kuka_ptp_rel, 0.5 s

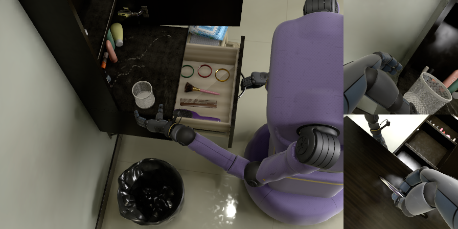R joints -8 39 -53 102 -108 -54 127, 340 -181 126, 74 15 -65, 64 13 76, 0, tips 18 39 103, 26 45 105, 7 45 105. L joints 38 5 -22 82 16 -27 75, 704 66 295, 45 -83 -34, -88 -48 0, 83, tips 17 11 104, 26 -92 107, 7 -92 107. Torso joints 180. Camera 385 717 1755, 14 -40 -91, -98 -17 -8

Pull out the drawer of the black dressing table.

R: PTP_REL {A1 -0.24, A2 0.07, A3 -0.06, A4 0.27, A5 -0.05, A6 -0.15, A7 -0.19}
R: GRIP(0.4)
R: SET_thumb({thumb_x -4.2, thumb_y -30.7, thumb_z 17.6})
R: SET_index({index_x 0.0, index_y 24.6, index_z 14.5})
R: SET_middle({middle_x 0.0, middle_y 13.7, middle_z 6.5})
